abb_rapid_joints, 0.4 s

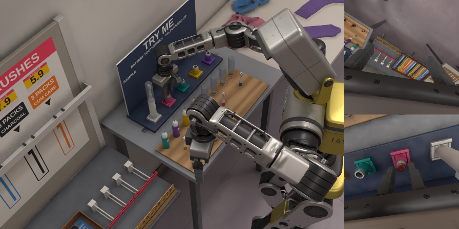R joints 81 24 -90 53 86 -81 51, 589 -204 87, 1 0 -100, 37 93 1, 29. L joints 11 138 16 100 143 -103 19, 292 341 476, 0 0 -100, 0 100 0, 110. Torso joints 426. Base. Camera 114 1000 1514, 23 -59 -77, -96 -27 -8
T_ROB_R: MoveAbsJ [81.3,24.0,-90.5,52.6,85.9,-81.3,50.6], vmax, fine, tool0;
T_ROB_R: g_MoveTo 29.1;
T_ROB_L: MoveAbsJ [11.0,137.8,15.7,99.9,143.2,-103.3,18.8], vmax, fine, tool0;
T_ROB_L: g_MoveTo 110.0;
Set_torso [425.5];
Set_base [0.0,0.0,0.0];

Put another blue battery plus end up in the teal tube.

T_ROB_R: MoveAbsJ [85.4,27.5,-92.1,67.3,87.5,-83.8,61.6], vmax, fine, tool0;
T_ROB_L: MoveAbsJ [11.0,137.8,15.7,99.8,143.2,-103.4,18.7], vmax, fine, tool0;
